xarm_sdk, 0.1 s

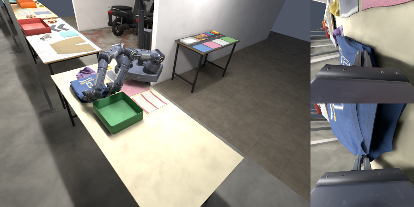R 567 -336 57, -25 -79 -56, 17 54 -83, 7. L 371 -198 57, -50 -66 -56, 35 44 -83, 7. Base. Camera 1581 520 1045, -75 -15 -64, -25 96 8
right.set_servo_cartesian([566.5, -336.0, 57.3, -124.4, 0.0, 162.6])
right.set_gripper_position(56)
left.set_servo_cartesian([371.2, -198.2, 57.1, -124.3, 0.5, 142.2])
left.set_gripper_position(52)
base.move(0.0, 0.0, 0.0)

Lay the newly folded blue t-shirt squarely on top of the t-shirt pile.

right.set_servo_cartesian([568.4, -332.4, 54.2, -123.9, 0.1, 163.1])
right.set_gripper_position(38)
left.set_servo_cartesian([372.0, -194.7, 53.4, -124.0, 0.1, 142.7])
left.set_gripper_position(31)
base.move(0.2, 0.2, 0.0)
